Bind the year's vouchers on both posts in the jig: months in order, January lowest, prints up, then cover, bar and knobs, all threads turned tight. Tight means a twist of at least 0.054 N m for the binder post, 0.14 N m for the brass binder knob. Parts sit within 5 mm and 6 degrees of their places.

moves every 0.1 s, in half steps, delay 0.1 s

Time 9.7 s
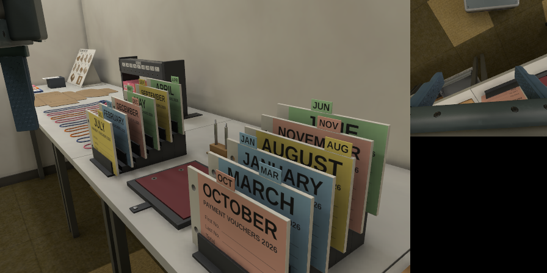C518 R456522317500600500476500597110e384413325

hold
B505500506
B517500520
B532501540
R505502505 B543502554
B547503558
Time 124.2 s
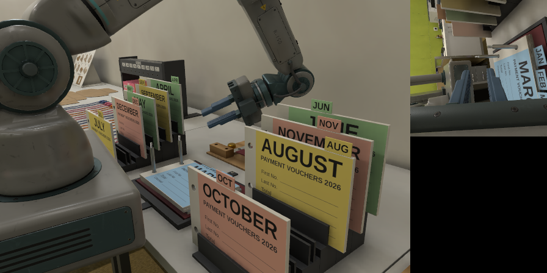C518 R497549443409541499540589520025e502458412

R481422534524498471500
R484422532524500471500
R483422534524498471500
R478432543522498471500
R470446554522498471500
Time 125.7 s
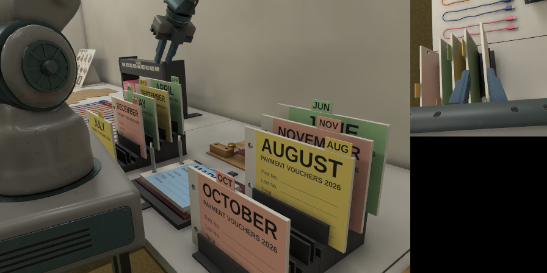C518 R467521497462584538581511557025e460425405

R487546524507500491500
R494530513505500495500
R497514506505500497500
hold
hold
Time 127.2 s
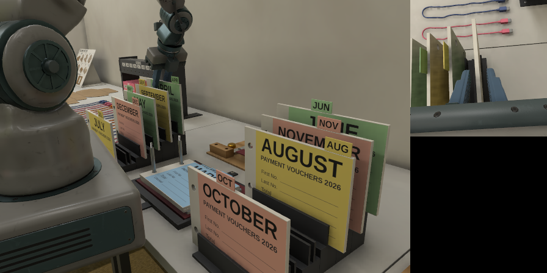C518 R463539503469584544582500558025e463432414

hold
R500500498500500500475
hold
hold
hold
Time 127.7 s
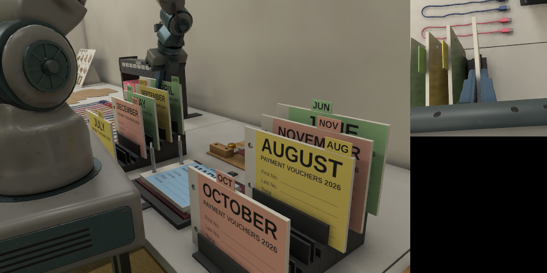C518 R463540503469584544582500558006e464432414

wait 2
R500490500
R500476500
R502454498
R505436493
R512422484498500502500
R522414473497500504500
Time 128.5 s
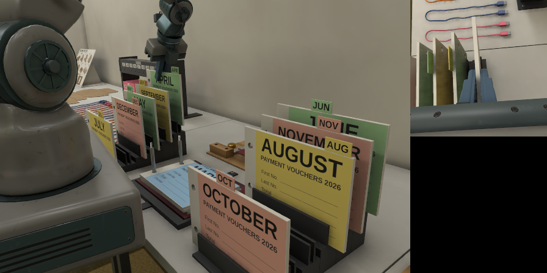C518 R463531502469584544582500558006e461428410

R529410464497500504500
R532410458497500504500
R532414456495500505500
R535426452493500509500
R536452446490500517500
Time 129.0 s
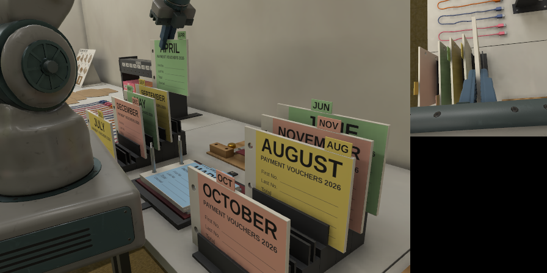C518 R471507493466584542582505557006e457421397

R534476440485500522500
R535496438480502526500
R535506436478502527500
R535510434478500529500
R536512432478500529500
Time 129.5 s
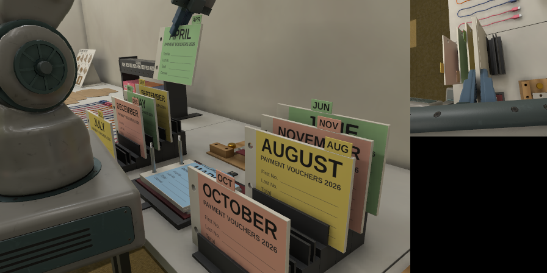C518 R480501477449581530579530554006e461421394

R535510434478500529500
R535510436476500529500
R533516438476502529500
R528524441478502529500
R517544448478500529500
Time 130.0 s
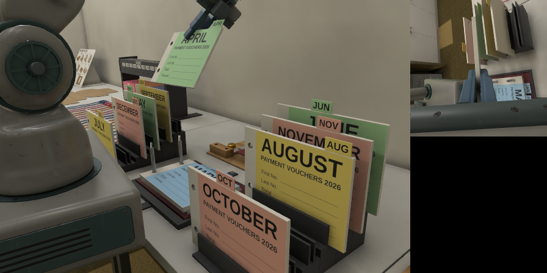C518 R490504459429569514567560543006e473426397

R508564457478500529500
R503576462478502531500
R501582464476502529500
R501584464476500529500
R501582466478500529500
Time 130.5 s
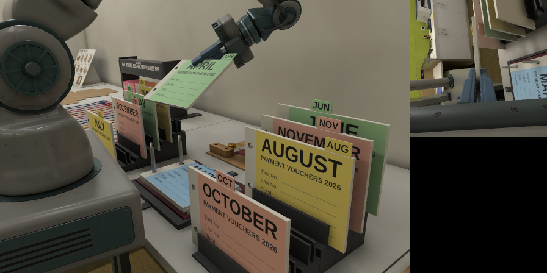C518 R492522447412548503547584527006e488439405

R501582466478502529500
R500582468478502527500
R500578474480500526500
R501570480483500522500
R502560488486500516500
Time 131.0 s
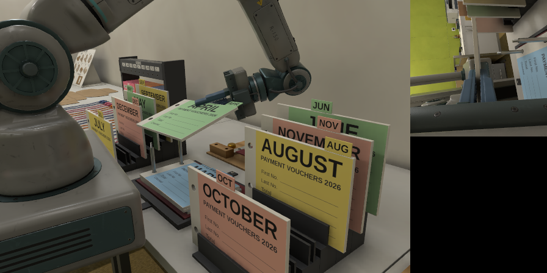C518 R492544439403523496523597508006e504461413

R499550494490500513500
R498536498493502507500
R500520500495502503500
R500508500
R500502500500500502500
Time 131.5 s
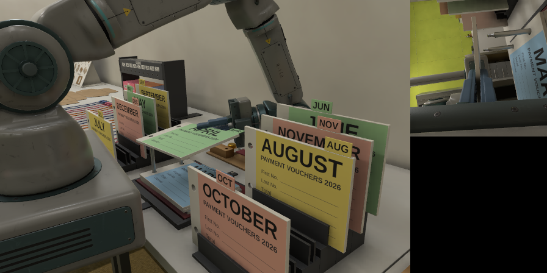C518 R493556437401513495513599499006e509475416

hold
hold
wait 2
R498502500
R498506500498500500500
R498514500
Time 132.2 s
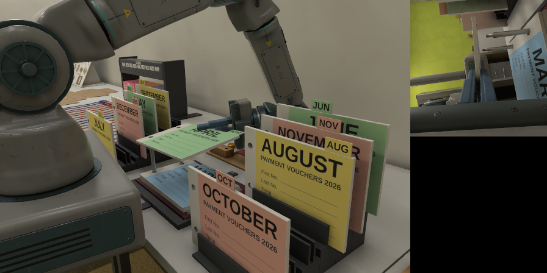C518 R493556437401512495512599499006e509476416

R498520498498500498500
R498526498
R498534500
R500544500
R502550500
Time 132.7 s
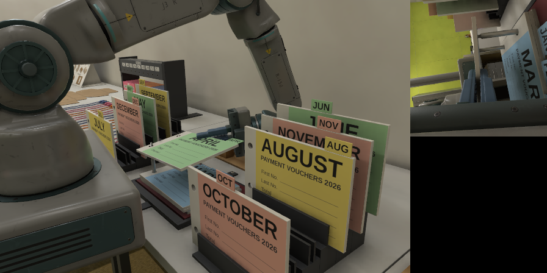C518 R492563437401513495513599498006e510480417

R500550500
R500544500
R500530500
R500516500500500500519
R500506500
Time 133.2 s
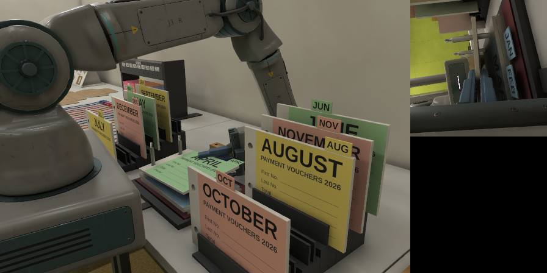C518 R492575437401513495513599498006e513491418

hold
hold
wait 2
R504494499500500500509
R512486500500500500527
R524470501503500496500
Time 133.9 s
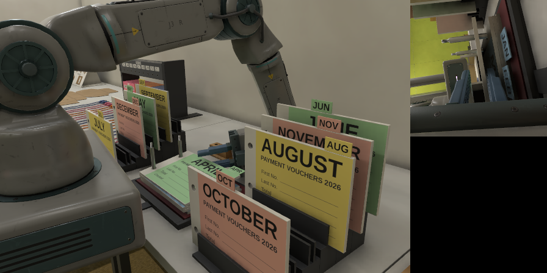C518 R493575437401513495513599498034e513491418

R536464503506500489474
R527440508513500482500
R511426510519498476500
R494424513522498473500
R479430517522498471500
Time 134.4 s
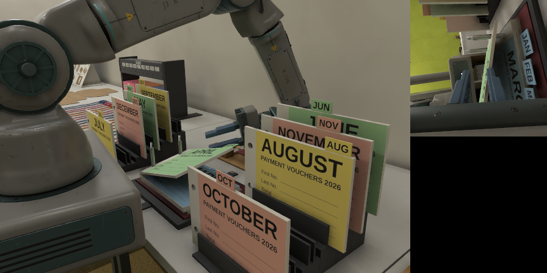C518 R498562438403525496525597507025e510476415

R469432520522498469500
R465434521524498469500
R465436521524498471500
R465436521524498471500
R464436523522498469500
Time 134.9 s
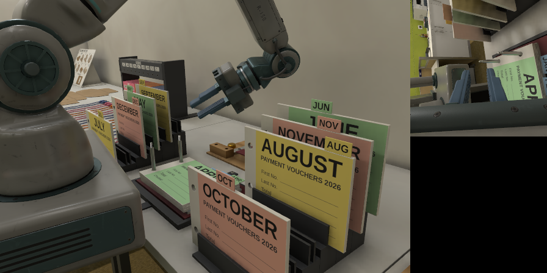C518 R490543443414551503550582528025e494447409

R464436525522498469500
R459444533524498471500
R454454542522498473500
R442472559522498473500
R431488573522498473500
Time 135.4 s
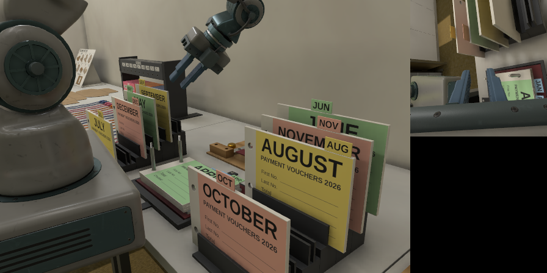C518 R479528452431571515569557545025e473427398

R429494579520500474500
R428496581520500474500
R426496581522498475500
R428498581522498475500
R435506576520500474500
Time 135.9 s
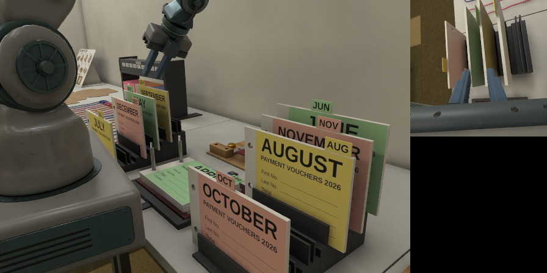C518 R460526473450582529579529555025e459421396

R444518567519500476500
R458536553517500482500
R474550539512500486500
R487544524508500489500
R492530513505500495500
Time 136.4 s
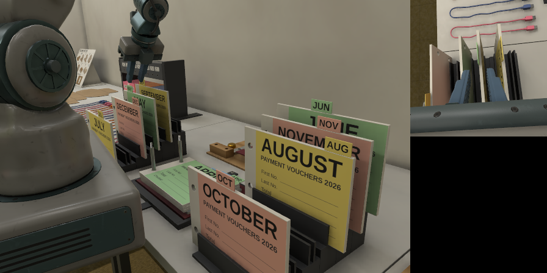C518 R447533489466584542582504558025e454423402

R497514504502500498500
hold
R500500500
hold
hold
R500504500
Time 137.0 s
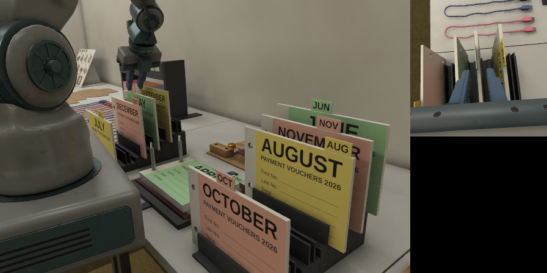C518 R446537491468584544582500558025e455424405

R500510500
R500520500
R500530500500500498500
R500534500
R500530500
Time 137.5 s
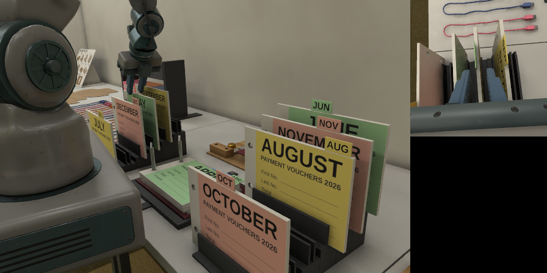C518 R446541491469584544581500558025e457426407

R500522500
R500514500
hold
hold
R502500498
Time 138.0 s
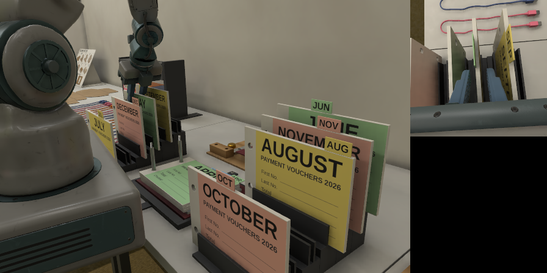C518 R445547491469584544581500558025e461429410

R500500498502500500475
R500500500
R500500500500500500500
hold
hold
